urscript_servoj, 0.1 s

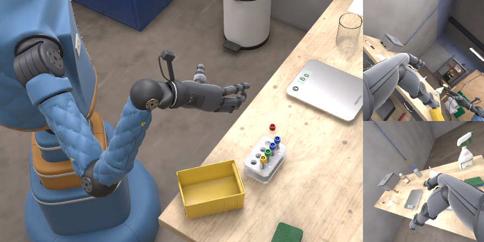R joints 31 53 25 119 69 -89 86, 496 -413 326, 51 75 -43, 75 -63 -20, 96, tips 17 -13 122, 29 106 123, 6 107 125, -18 107 121. L joints 46 13 5 138 64 -84 85, 428 109 403, 4 -100 -8, -99 -3 -10, 96, tips 17 13 122, 29 -106 124, 6 -107 125, -18 -107 121. Torso joints 368. Camera 314 -1375 1409, 5 62 -78, 98 -17 -7
servoj([0.5449, 0.9250, 0.4408, 2.0683, 1.2072, -1.5505, 1.4992]) # right
rq_move(0) # right
set_thumb([0.017, -0.013, 0.122]) # right
set_index([0.029, 0.106, 0.123]) # right
set_middle([0.006, 0.107, 0.125]) # right
set_ring([-0.018, 0.107, 0.121]) # right
servoj([0.8024, 0.2245, 0.0955, 2.4007, 1.1118, -1.4720, 1.4865]) # left
rq_move(0) # left
set_thumb([0.017, 0.013, 0.122]) # left
set_index([0.029, -0.106, 0.124]) # left
set_middle([0.006, -0.107, 0.125]) # left
set_ring([-0.018, -0.107, 0.121]) # left
set_torso([0.368])

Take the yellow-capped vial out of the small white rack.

servoj([0.6642, 0.9433, 0.2533, 2.0085, 1.1597, -1.5683, 1.4482]) # right
servoj([0.8027, 0.2246, 0.0960, 2.4007, 1.1130, -1.4719, 1.4862]) # left
